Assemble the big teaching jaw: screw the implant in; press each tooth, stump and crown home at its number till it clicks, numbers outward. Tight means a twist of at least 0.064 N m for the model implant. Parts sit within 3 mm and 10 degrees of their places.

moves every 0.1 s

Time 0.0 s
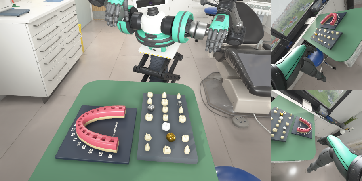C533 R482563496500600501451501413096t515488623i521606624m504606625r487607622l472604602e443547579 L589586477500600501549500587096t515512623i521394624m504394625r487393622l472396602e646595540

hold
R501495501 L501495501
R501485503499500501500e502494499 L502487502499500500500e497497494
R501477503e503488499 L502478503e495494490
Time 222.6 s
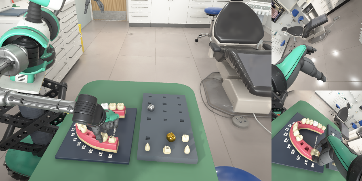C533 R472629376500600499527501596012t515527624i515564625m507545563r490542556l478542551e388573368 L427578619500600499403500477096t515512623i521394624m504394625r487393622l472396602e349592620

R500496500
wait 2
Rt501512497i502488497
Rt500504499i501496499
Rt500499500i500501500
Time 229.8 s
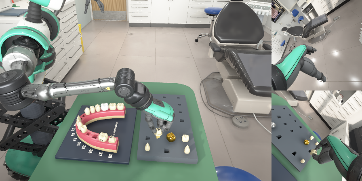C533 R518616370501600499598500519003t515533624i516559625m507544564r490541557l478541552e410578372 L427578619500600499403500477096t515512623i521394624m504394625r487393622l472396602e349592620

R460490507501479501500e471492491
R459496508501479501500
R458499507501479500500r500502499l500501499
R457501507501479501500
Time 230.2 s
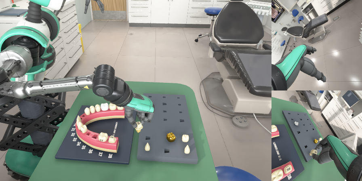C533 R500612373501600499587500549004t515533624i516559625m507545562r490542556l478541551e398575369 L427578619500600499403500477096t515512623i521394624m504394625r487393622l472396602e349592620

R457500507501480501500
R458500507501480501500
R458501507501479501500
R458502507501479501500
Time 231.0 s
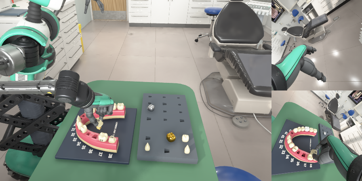C533 R467615379501600500547500588003t515533624i516559625m507545562r490543555l478542550e377572369 L427578619500600499403500477096t515512623i521394624m504394625r487393622l472396602e349592620

R487520502500492501500
R496515501
R499508500
hold
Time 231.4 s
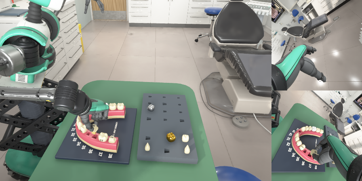C533 R464620379500600500540500592003t515533624i516559625m507545562r490543555l478542550e375573370 L427578619500600499403500477096t515512623i521394624m504394625r487393622l472396602e349592620

hold
hold
R500504499500502500500
R500508499500504500500
R500509499
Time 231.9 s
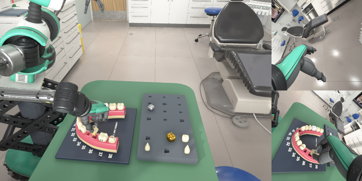C533 R464622379500600500543500590003t515533624i516559625m507545562r490543555l478542550e375573370 L427578619500600499403500477096t515512623i521394624m504394625r487393622l472396602e349592620

R499508499
R500509499
R500511500
R500511500
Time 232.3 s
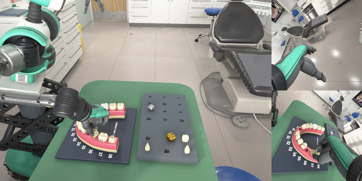C533 R464626379500600500544500590003t515533624i516559625m507545562r490543555l478542550e375573370 L427578619500600499403500477096t515512623i521394624m504394625r487393622l472396602e349592620

R500511500
R500510500
R500509500
R500511500
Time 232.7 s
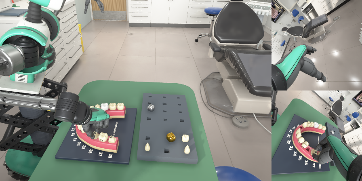C533 R464629379500600500544500590004t515533624i516559625m507545562r490543555l478542550e375573370 L427578619500600499403500477096t515512623i521394624m504394625r487393622l472396602e349592620

R500513500
hold
hold
R500508500
R500504500
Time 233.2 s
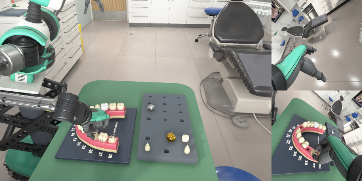C533 R464629379501600500544500590004t515532624i516558625m507545562r490543555l478542550e375573370 L427578619500600499403500477096t515512623i521394624m504394625r487393622l472396602e349593620

R500500500
R500497500
R500496500
hold
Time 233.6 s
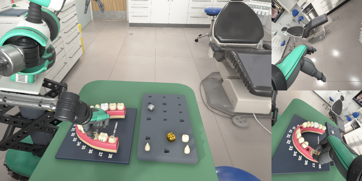C533 R464629379500600500544500590004t515533624i516558625m507545562r490543555l478542550e375573370 L427578619500600499403500477096t515512623i521394624m504394625r487393622l472396602e349592620

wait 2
Rt500508498i501492498
Rt500499500i500499500
Ri500501500
Rt500499500i500501500
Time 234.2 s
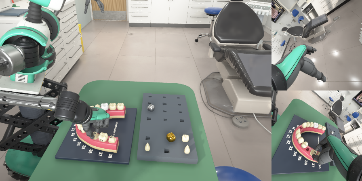C533 R464628379500600500544500590007t515531624i516560625m507545562r490543555l478542550e375573370 L427578619500600499403500477096t515512623i521394624m504394625r487393622l472396602e349592620

Rt500499500i500502500
Rt500498500i499503500
Rt500492500i499509500m500499504r500498504l500498503
Rt500492500i500510500l500499503
Rm500499508r500498507l501498505
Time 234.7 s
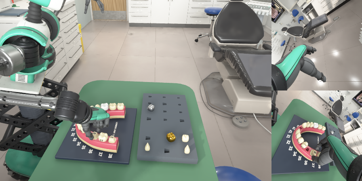C533 R464628379500600500544500590017t515524625i515568625m507544566r490541559l478541553e375573370 L427578619500600499403500477096t515512623i521394624m504394625r487393622l472396602e349592620

Rm500500505r500500504l501499503
Rm500500506r500500504
Rl500500502
R500496500m500500503r500500502
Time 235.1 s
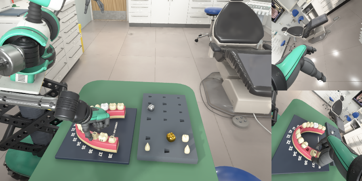C533 R464628379500600500544500590021t515522624i516571625m507544573r490541564l478540556e375573370 L427578619500600499403500477096t515512623i521394624m504394625r487393622l472396602e349592620

R500488500r500500502l500500502
R504481500500503500500
R512476500500507500500r500499501l501500502
R525479501500511500500
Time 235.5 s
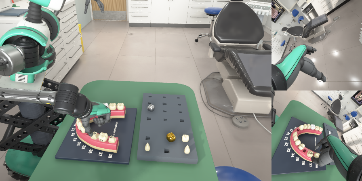C533 R465623379500600500546500589021t515522624i516571625m507544574r490541566l478539558e375573370 L427578619500600499403500477096t515512623i521394624m504394625r487393622l472396602e349592620

R537487501500515500500
R545495501500519500500
R547499501500520500500
R548499501500520500500
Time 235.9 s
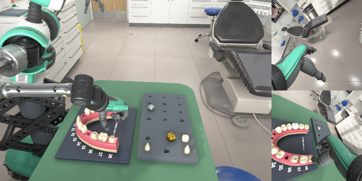C533 R483618379499600500567500574021t515522624i516571625m507544574r490540566l479539559e386573368 L427578619500600499403500477096t515512623i521394624m504394625r487393622l472396602e349592620

R548499501499519499500
R548500501499520499500
R548501501499520499500
R548502501499520499500
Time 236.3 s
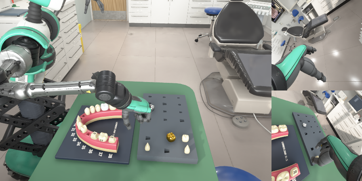C533 R500618379499600501583500556021t515522624i516571625m507544574r490540566l479539560e400576369 L427578619500600499403500477096t515512623i521394624m504394625r487393622l472396602e349592620

R548502501499520499500
R548503501499520499500
R547505501499520499500
R547507501499520499500e540510517
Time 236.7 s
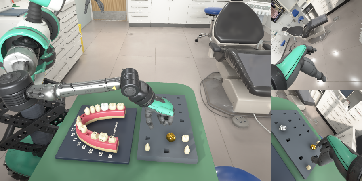C533 R521620380499600501596501528021t515522624i516571625m507544574r490540566l479539560e416581374 L427578619500600499403500477096t515512623i521394624m504394625r487393622l472396602e349592620

R547508501499520499500e539506520
R545509501499519499500
R541512501498518499500
R532514501498515499500
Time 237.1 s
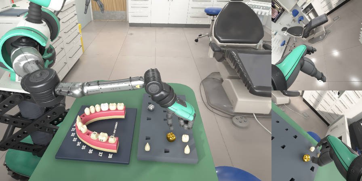C533 R537623380499600501600501505021t515522624i516571625m507544574r490540566l479539560e432583383 L427578619500600499403500477096t515512623i521394624m504394625r487393622l472396602e349593620

R520514500499511499500
R510511499499507499500
hold
hold
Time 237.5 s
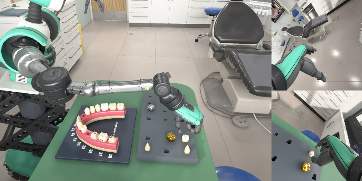C533 R545629380500600500600500491021t515522624i516571625m507544574r490540566l479539560e437585387 L427578619500600499403500477096t515512623i521394624m504394625r487393622l472396602e349592620

hold
hold
hold
R500504499
R500508499
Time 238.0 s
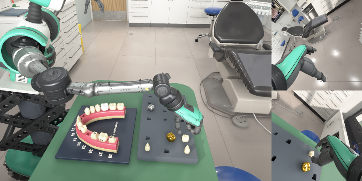C533 R545630380500600500600500491021t515522624i516571625m507544574r490540566l479539560e437585387 L427578619500600499403500477096t515512623i521394624m504394625r487393622l472396602e349592620

R500511500
R500513500
R500512500
R500509500
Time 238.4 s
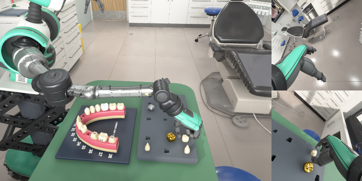C533 R545634380500600500600500491021t515522624i516571625m507544574r490540566l479539560e437586387 L427578619500600499403500477096t515512623i521394624m504394625r487393622l472396602e349592620

hold
hold
hold
R499500499t500506500i499495500
hold
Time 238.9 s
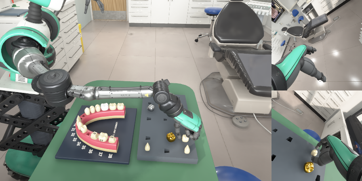C533 R545635380500600500600500491019t515523625i515570626m507544574r490540566l479539560e436587387 L427578619500600499403500477096t515512623i521394624m504394625r487393622l472396602e349592620

Rt500505500i500495500
Rt500505500i501494500
Rt500504500i501494500
Rt500505500i500494500
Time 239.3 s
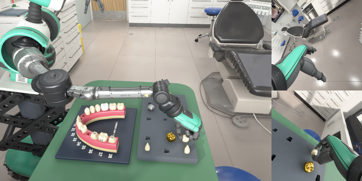C533 R545635380500600500600500491010t515529625i516564626m507544574r490540566l479539560e436587387 L427578619500600499403500477096t515512623i521394624m504394625r487393622l472396602e349592620

Rt500504499i500495499
Rt501512496i502488496m500500498r500501498l500500498
Rt502519493i503482492m500500497r500500497
Rt502520493i503481493m500500497r500500497l501500497
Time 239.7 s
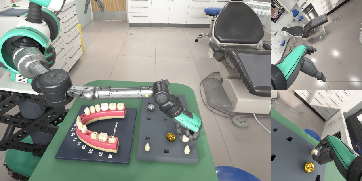C533 R545635380500600500600500491008t515530624i515562625m507544572r490540564l479540558e436587387 L427578619500600499403500477096t515512623i521394624m504394625r487393622l472396602e349592620

R500499500t502521493i504480493m500500497r500500497
R501497500i503480493m500500497r500500497l501500498
R501492500m500500497r500500497l500500498
R500486500m500500497r500500497l500500498
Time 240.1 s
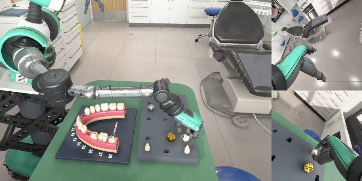C533 R545634380500600500600500491007t515530624i515562625m507544568r490540560l479540555e437587387 L427578619500600499403500477096t515512623i521394624m504394625r487393622l472396602e349592620

R498476500500498500500
R495465500500493500500m500500497r500501497l500501498
R485459501500488500500
R471458501500484500500m500500497l500501498
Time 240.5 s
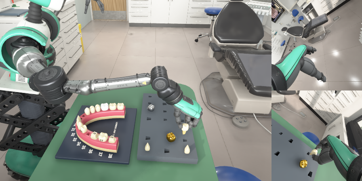C533 R542620380500600499600500502007t515530624i515562625m507544565r490541557l479541552e435583385 L428578619500600499403500477096t515512623i521394624m504394625r487393622l472396602e349592620

R458464500501482501500
R448474500501481501500m500501498r499501499l500501499
R443487501501480501500
R440495502501480501500
